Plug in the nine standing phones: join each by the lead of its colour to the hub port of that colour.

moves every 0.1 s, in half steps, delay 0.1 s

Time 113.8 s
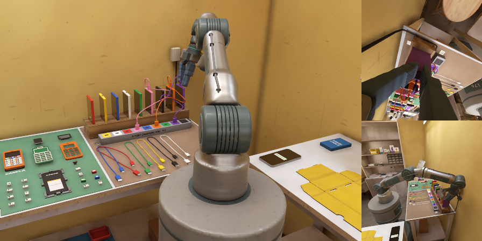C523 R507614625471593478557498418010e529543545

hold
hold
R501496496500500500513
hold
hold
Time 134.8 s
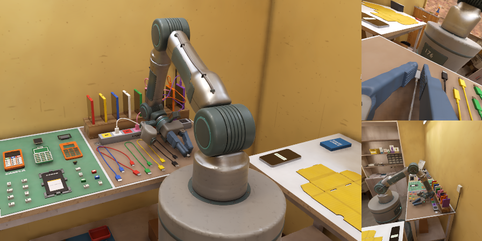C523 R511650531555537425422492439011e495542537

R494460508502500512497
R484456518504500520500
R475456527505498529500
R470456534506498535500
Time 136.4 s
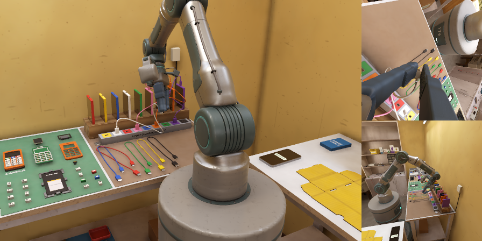C523 R486617560513584448470453417011e507514518

R460466545514480532500
R456468543513478530500
R457468544514478531500
R456470544515476529500
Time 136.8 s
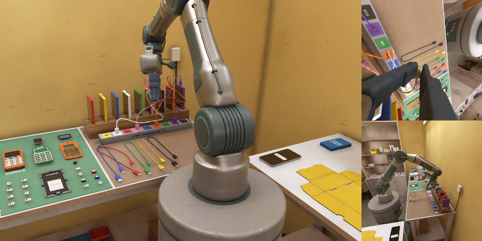C523 R477611569502590457494457410011e507513516

R456470544515476529500
R456470544516476528500
R456470544517476527500
R456468544518476528500
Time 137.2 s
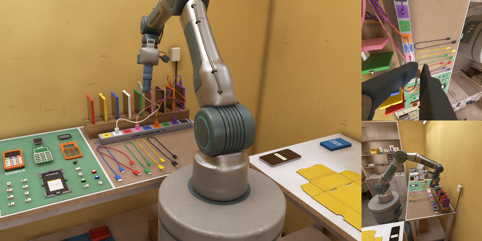C523 R468605579490594467517468407011e507513517

R456470545517474526500
R457474545516474525500
R459482542515476522500
R461498538514478521500
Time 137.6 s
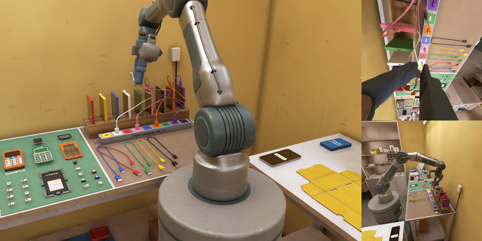C523 R459601588480594474538483409011e506515519

R464510534512478519500
R468522530508478516500
R472526526507482514500
R480522521506486510500
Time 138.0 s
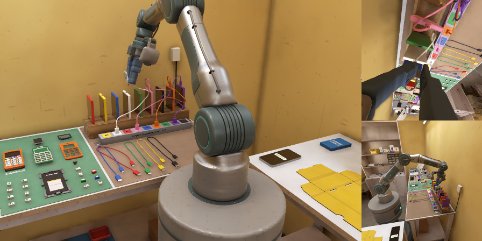C523 R452605595472593476552494415010e504521524

R488512512505492508500
R496504502502496504500
hold
hold
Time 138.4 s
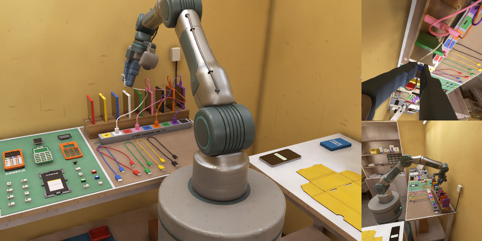C523 R450607597470593477556497417010e503523526

hold
hold
hold
R504496498
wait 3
R504506493500500500495
R507516490501500498500
R506520492
R503516495
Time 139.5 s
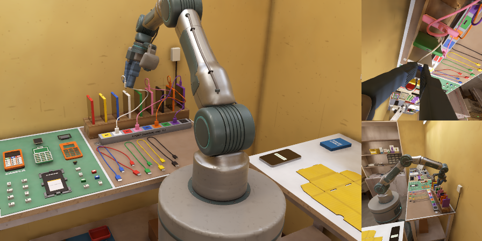C523 R450609596471593477556497417010e503522525

R502512497
R503508499
R503506499
R503506499
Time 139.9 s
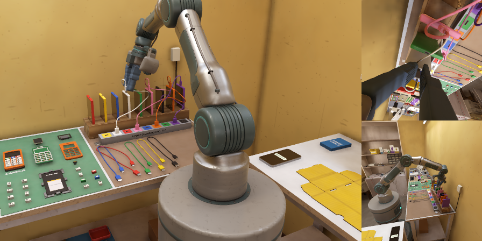C523 R451612596471593477556497417010e503523526

hold
R502504497
hold
hold
R501504496502500497500
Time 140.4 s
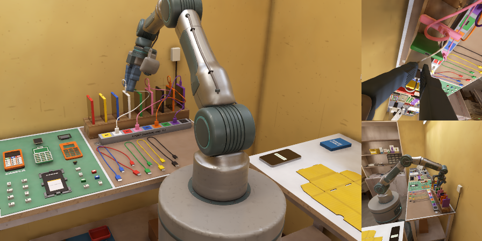C523 R451612596471593478556498417010e503523526

R498504496503500495500
R498508496
R501510496
R501512496
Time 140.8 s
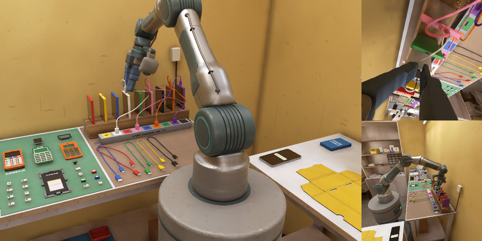C523 R450612596472594479556498417010e503522525

R501512496499500497500
hold
hold
R502506497497500501500
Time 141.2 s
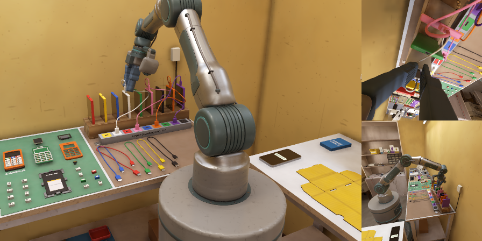C523 R450612596472594479556498417010e503522525

R504502498496500502500
hold
hold
hold
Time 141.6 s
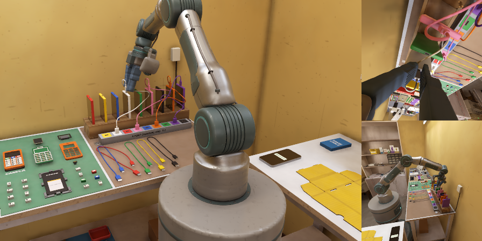C523 R451612596471593478556497417010e503523526

R502492497
R502484497
R505484496
R506492494
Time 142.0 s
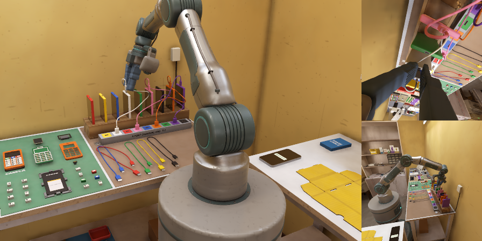C523 R451610596471593478556497417010e503522525

R506502494
R502508497
R501510498
R501510498
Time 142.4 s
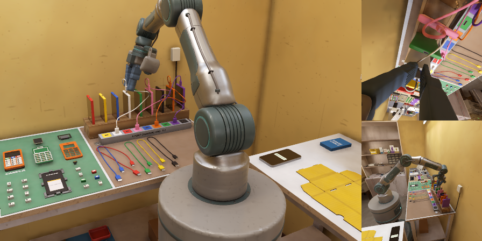C523 R451612595471593478556497417010e503522525

R504506498
hold
hold
hold
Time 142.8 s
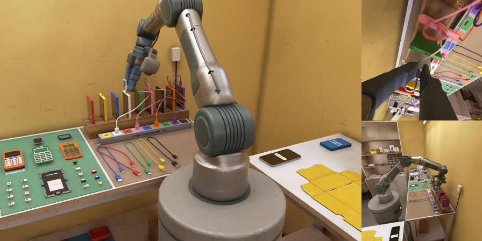C523 R451612595471593478556498417010e504522525

R502494497
R502484497
R502484497
R504492498
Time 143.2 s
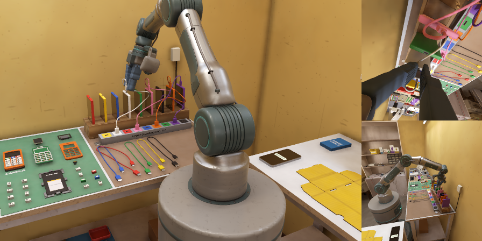C523 R451610595471593478556497417010e504522525

R504504498
R503508499
R503510499
R504508498
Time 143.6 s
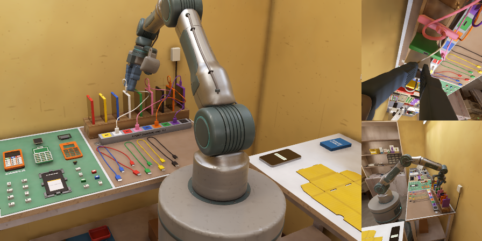C523 R451612595471593478556497417010e503522525

R504506498
hold
hold
R502494497
R502484497
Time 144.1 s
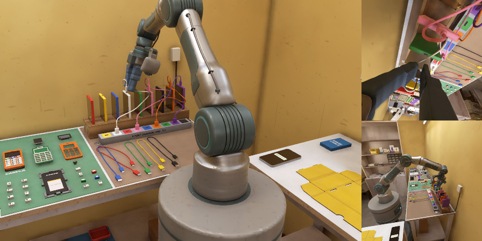C523 R451612596471593478556498417010e504523526

R499484494
R497492493
R499504494
R501508498
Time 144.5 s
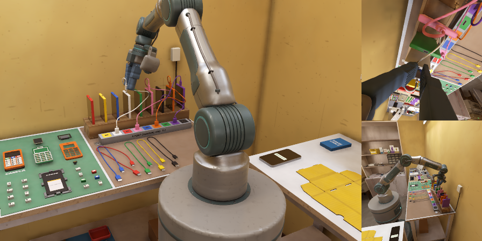C523 R451610595471593478556497417010e503522525

R501510498
R502508497
hold
hold
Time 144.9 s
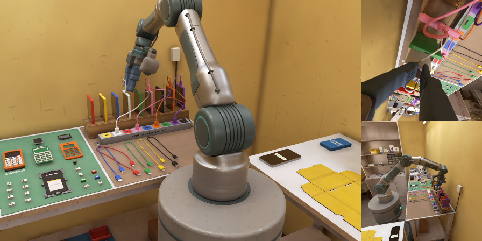C523 R451612595471593478556498417010e503522525

hold
R502494497
R502484497
R506484499
R509492501
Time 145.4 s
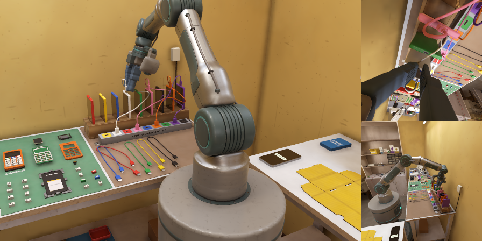C523 R451610595471593478556497417010e503522525

R508504503
R503508502
R503508499
R502508497
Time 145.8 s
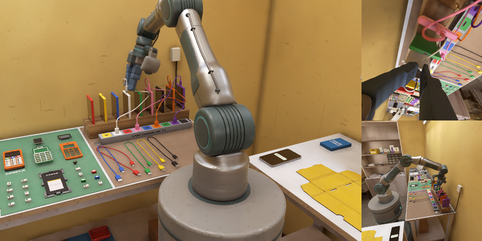C523 R451612596471593477556497417010e504523526

hold
hold
R501500498500500500495
hold
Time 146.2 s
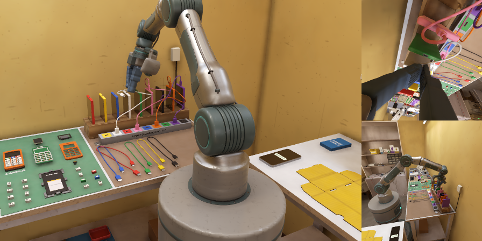C523 R452613596471593478556497417001e504523526

hold
hold
hold
hold
